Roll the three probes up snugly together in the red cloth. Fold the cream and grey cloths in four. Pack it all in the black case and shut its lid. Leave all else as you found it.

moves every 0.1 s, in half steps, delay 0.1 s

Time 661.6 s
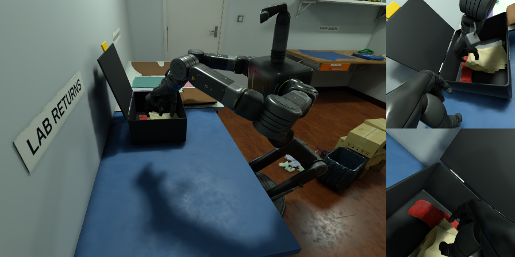C532 R457619472500600500403500474028t515517624i515577626m507544574r490540566l479539560e507567554 L478589425500600500577500436029t515483624i515424625m506456574r490460566l479461560e558559367

hold
hold
R501498505 L501496505
hold
hold
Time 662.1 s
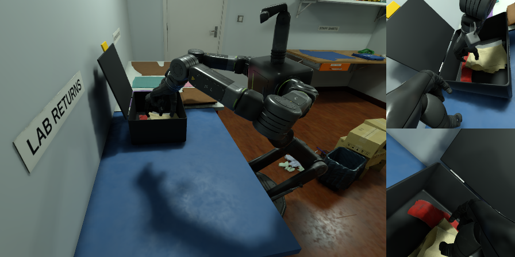C532 R457619472500600500403500474028t515517624i515577626m507544574r490540566l479539560e507567554 L478589425500600500577500436029t515483624i515424625m506456574r490460566l479461560e558559367

hold
R498504503501500494500t500502500i500498500
R495512504504500486500t500505500i500495500r500500499l500500499
R493516503507500481500t500502500i500497500r500499500l500500499
R495516501505500480500t500503500i500497500r500500499
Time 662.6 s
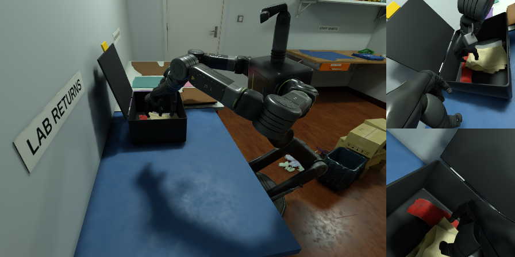C532 R457620473504600501404505474025t515519624i515574626m507544574r490540566l479539560e507567553 L478589425500600500577500436029t515483624i515424625m506456574r490460566l479461560e558559367

R495514501505500480500t501508499i501491498m500500499r500500499l500500499
R495514504504500481500t500499500i500499500m500500501r500501500l500500501
R498514503503500488500t500505499i500494499m499500500l501500500
R501514503t499499501i499503501m500500501r500500501l500500501
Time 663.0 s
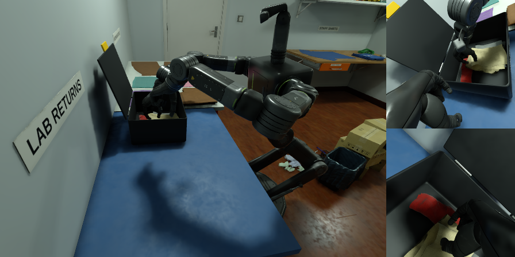C532 R456623473518598505405519474017t515524624i516568625m507544574r490540565l479539559e506569549 L477589425500600500577500436029t515483624i515424625m506456574r490460566l479461560e558559367

R503514502
R501514503
R501516503i500501500
R501516503
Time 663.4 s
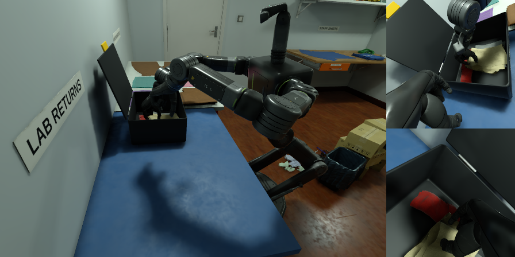C532 R456627473521598505406521474019t515523625i515570626m507544574r490540566l479539560e506570548 L477589425500600500577500436029t515483624i515424625m506456574r490460566l479461560e558559367

R502514501
R503512502
R503508502
hold
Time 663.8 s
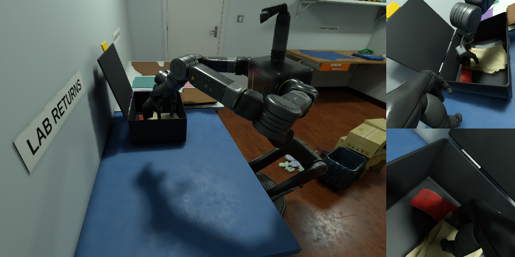C532 R456630473520598505406521474019t515523625i515571626m507544574r490540566l478539560e506572548 L477589425500600500577500436029t515483624i515424625m506456574r490460566l479461560e558559367

hold
hold
R501498503t500505499i500497499
R499498502t501512498i501490498m500500498r500500498l500500498
Rt502517495i502485496m500500497r500500497l501500497
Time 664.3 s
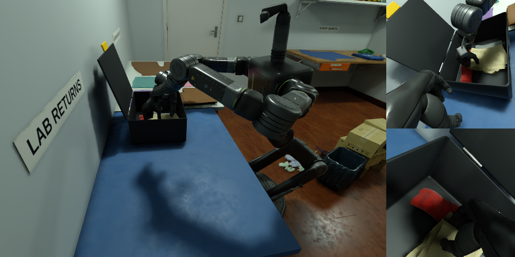C532 R456630473520598505406521474016t515525624i515569625m507544574r490540566l478539560e506573548 L477589425500600500577500436029t515483624i515424625m506456574r490460566l479461560e558559367

Rt502516495i502486496m500500497r500500497
Rt501507498i501494499m500500497r500500497l501501497
Rt500505499i500496499m500500497r500500497
Rt500505499i500495499m500500497r500500497l500500498
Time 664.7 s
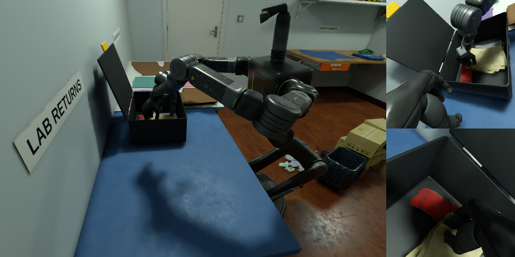C532 R456630473520598505406521474000t516540621i517556622m507544570r490540562l479540556e506573548 L477589425500600500577500436029t515483624i515424625m506456574r490460566l479461560e558559367

R499498502t500506498i501494498m500500497r500500497l500500498
Rt500507498i501493498m500500497l500500498
R499500502t500508498i501492498m500500497r500501497l500501498
Rm500500497l500501498
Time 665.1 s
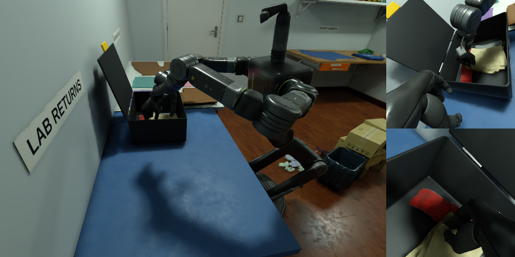C532 R455630473520598505406521474000t516540621i517555623m507544566r490540559l479540553e506573548 L477589425500600500577500436029t515483624i515424625m506456574r490460566l479461560e558559367

R499498502t500509497i501491497m500500497
R499498502t501510497i502490497m500501498r499501499l500501499
Rl500501499
R500498500i502490496r499501499
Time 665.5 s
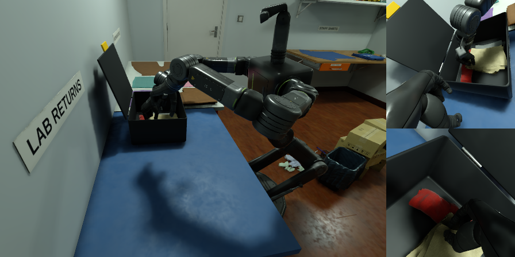C532 R455631473520598505406521474000t516540622i517555624m507544563r490541557l478541551e506573547 L477589425500600500577500436029t515483624i515424625m506456574r490460566l479461560e558559367

R500498500t500512496i501489496r500501499
Rr500502499
hold
Ri502488495
hold
Rt501512495
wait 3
R499494502500500504500
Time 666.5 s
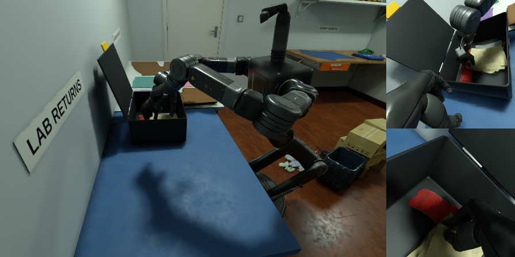C532 R455631473520598505406521474000t516540623i516555624m507545563r490543556l478542551e506573547 L477589425500600500577500436029t515483624i515424625m506456574r490460566l479461560e558559367

R499492502499500506500
R497488501498502508500
R497488501498502508500
R497488501497502510500e500490504
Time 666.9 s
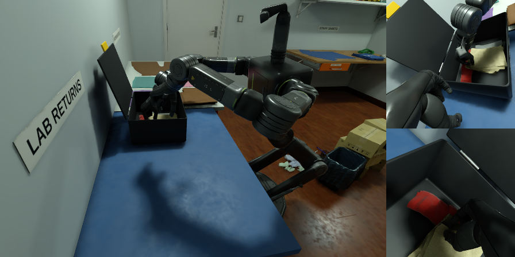C532 R454630473517598504405518475000t516540623i516555624m507545563r490543556l478542551e506573548 L477589425500600500577500436029t515483624i515424625m506456574r490460566l479461560e558559367

R497490501497502510500
R495492501498502508500
R493494500499504509500
R491496499499504509500
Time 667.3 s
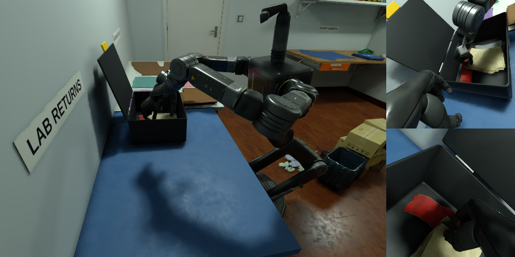C532 R452628473511599502404511476000t516540623i516555624m507545563r490543556l478542551e507571549 L477589425500600500577500436029t515483624i515424625m506456574r490460566l479461560e558559367

R492496498497504510500
R491496499497504510500
R491496499498504511500
R491494499499504509500
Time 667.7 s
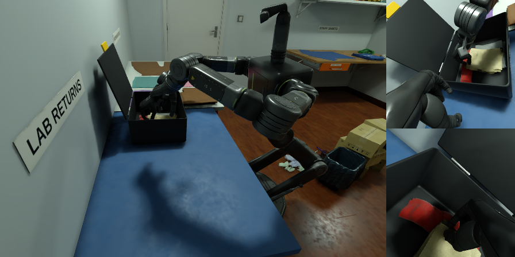C532 R450628472505600501402505479000t516540623i516555624m507545563r490543556l478542551e507571549 L477589425500600500577500436029t515483624i515424625m506456574r490460566l479461560e558559367

R491494499498504508500
R491494499497504510500
R493496500497504510500
hold
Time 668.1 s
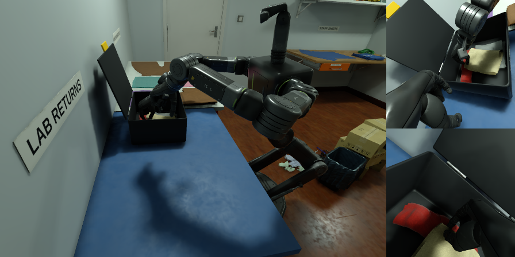C532 R448627472498600499402498481000t516540623i516555624m507545563r490543556l478542551e506571549 L477589425500600500577500436029t515483624i515424625m506456574r490460566l479461560e558559367

R499498502
hold
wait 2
R503502502501500498500
R503506502502500497500
